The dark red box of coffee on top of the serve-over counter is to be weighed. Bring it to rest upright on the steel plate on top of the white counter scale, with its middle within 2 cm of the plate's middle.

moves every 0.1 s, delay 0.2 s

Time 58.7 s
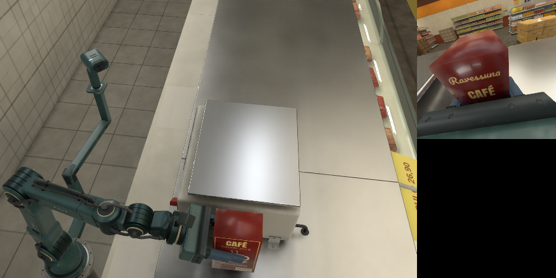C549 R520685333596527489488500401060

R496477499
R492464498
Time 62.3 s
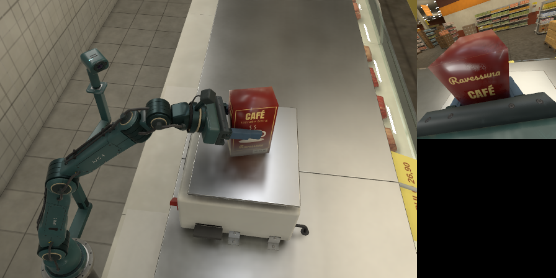C549 R530654392596526512512500401060

R500500500500500500524
hold
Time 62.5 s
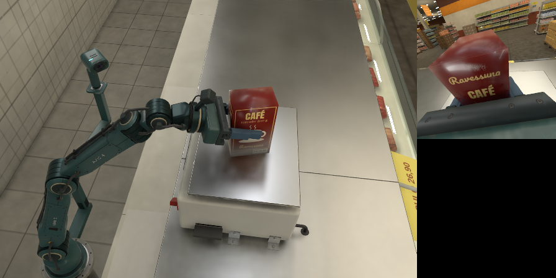C549 R530654392596526512512500401060

hold
hold
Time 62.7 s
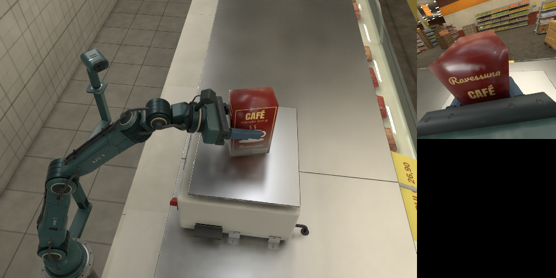C549 R530654392596526512512500401060

hold
hold
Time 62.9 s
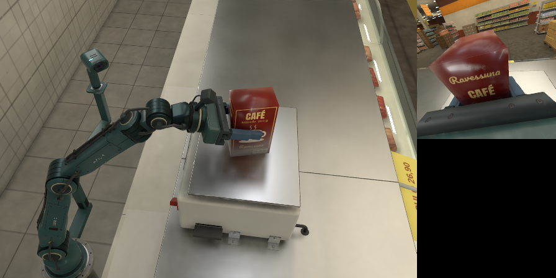C549 R530653392596526512512500401074

R500500500500500500526
R494501499
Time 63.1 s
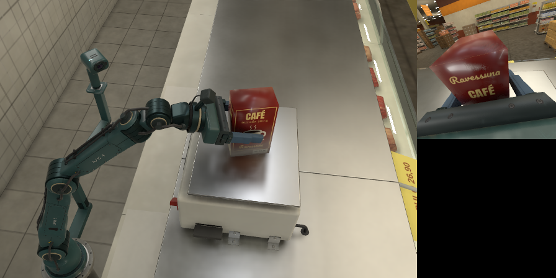C549 R530653392596526512512500401084

R485501498
R472500496
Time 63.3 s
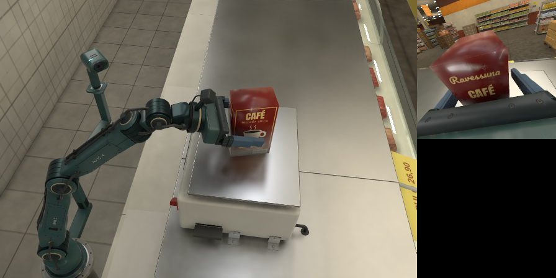C549 R530653392596526512512500401110

R463500495500500502500
R454499494500500506500
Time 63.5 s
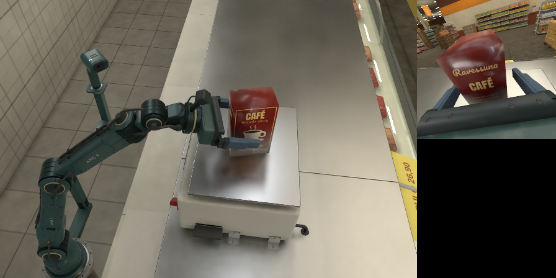C549 R526654392596526512512500401110

R447500493499500510500
R449500493498500514500
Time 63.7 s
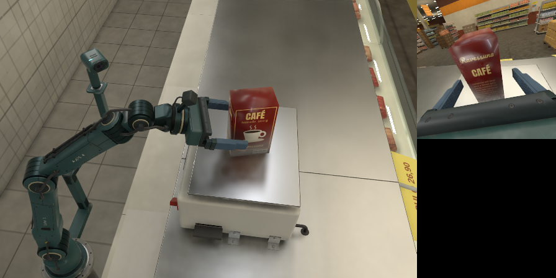C549 R518654391596527512512500401110

R456502494498500516500
R467503496498500516500
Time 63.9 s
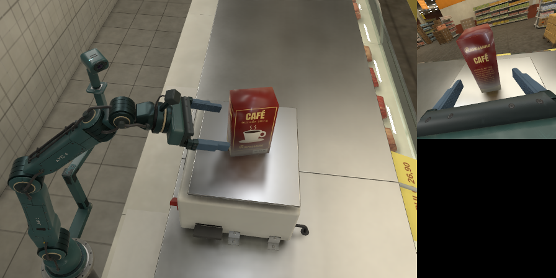C549 R508653389594534511512500401110

R475502497498500514500
R483502499498500511500
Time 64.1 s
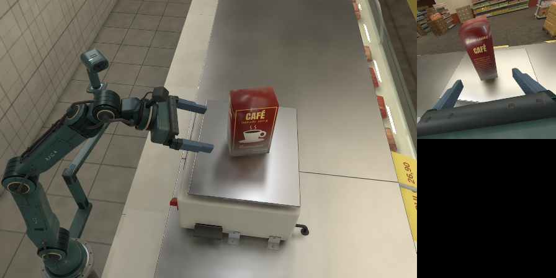C549 R500654388589544511512500401110

R487502499499500509500
R492502499499500506500
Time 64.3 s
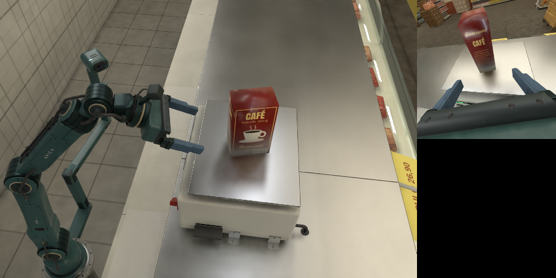C549 R495654388585551510512500401110

hold
hold
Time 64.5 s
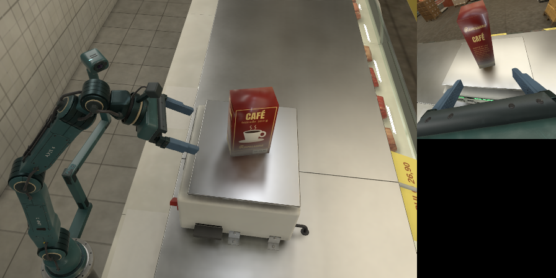C549 R493654388582556510512500401110

hold
hold
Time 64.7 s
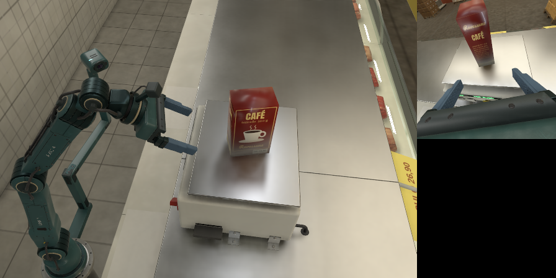C549 R492655388581557510512500401110

hold
hold
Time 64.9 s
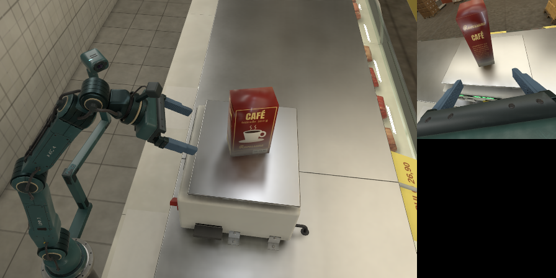C549 R492655388581557510512500401110

hold
hold
